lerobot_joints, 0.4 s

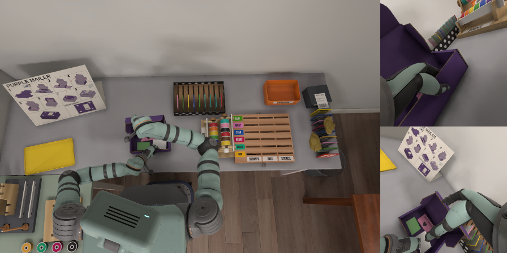R joints 60 18 -46 105 84 -115 96, 412 60 1089, -22 11 -97, 91 39 -16, 78, tips 12 -7 104, 18 82 106, 4 86 105. L joints 32 33 -77 108 12 -65 96, 345 11 836, 8 -19 -98, -92 37 -15, 0, tips 13 -40 103, 19 -53 104, 4 -46 104. Torso joints 363. Base. Camera 102 -189 2206, 27 0 -96, -3 -100 -1
{"right_j1.pos": 60.1, "right_j2.pos": 18.4, "right_j3.pos": -46.4, "right_j4.pos": 105.4, "right_j5.pos": 83.9, "right_j6.pos": -115.0, "right_j7.pos": 96.0, "right_grip.pos": 97, "right_thumb_x.pos": 12.4, "right_thumb_y.pos": -7.1, "right_thumb_z.pos": 104.3, "right_index_x.pos": 17.7, "right_index_y.pos": 82.3, "right_index_z.pos": 106.3, "right_middle_x.pos": 3.5, "right_middle_y.pos": 85.6, "right_middle_z.pos": 105.5, "left_j1.pos": 32.0, "left_j2.pos": 32.8, "left_j3.pos": -77.1, "left_j4.pos": 107.5, "left_j5.pos": 11.9, "left_j6.pos": -64.9, "left_j7.pos": 95.7, "left_grip.pos": 0, "left_thumb_x.pos": 13.0, "left_thumb_y.pos": -40.2, "left_thumb_z.pos": 103.1, "left_index_x.pos": 18.8, "left_index_y.pos": -53.2, "left_index_z.pos": 103.7, "left_middle_x.pos": 4.0, "left_middle_y.pos": -46.4, "left_middle_z.pos": 103.5, "t1.pos": 362.9, "forward.pos": 0.0, "left.pos": 0.0, "turn_left.pos": 0.0}

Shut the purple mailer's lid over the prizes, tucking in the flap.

{"right_j1.pos": 65.9, "right_j2.pos": 12.4, "right_j3.pos": -42.2, "right_j4.pos": 76.7, "right_j5.pos": 83.5, "right_j6.pos": -103.5, "right_j7.pos": 70.1, "right_grip.pos": 97, "right_thumb_x.pos": 12.5, "right_thumb_y.pos": -7.1, "right_thumb_z.pos": 104.5, "right_index_x.pos": 17.8, "right_index_y.pos": 85.8, "right_index_z.pos": 105.0, "right_middle_x.pos": 3.6, "right_middle_y.pos": 85.8, "right_middle_z.pos": 105.5, "left_j1.pos": 31.9, "left_j2.pos": 32.6, "left_j3.pos": -77.3, "left_j4.pos": 107.1, "left_j5.pos": 11.8, "left_j6.pos": -64.7, "left_j7.pos": 95.6, "left_grip.pos": 0, "left_thumb_x.pos": 7.2, "left_thumb_y.pos": -64.6, "left_thumb_z.pos": 87.9, "left_index_x.pos": 17.6, "left_index_y.pos": -40.5, "left_index_z.pos": 98.8, "left_middle_x.pos": 4.2, "left_middle_y.pos": -31.7, "left_middle_z.pos": 94.8, "t1.pos": 363.1, "forward.pos": 0.2, "left.pos": 0.0, "turn_left.pos": 0.0}
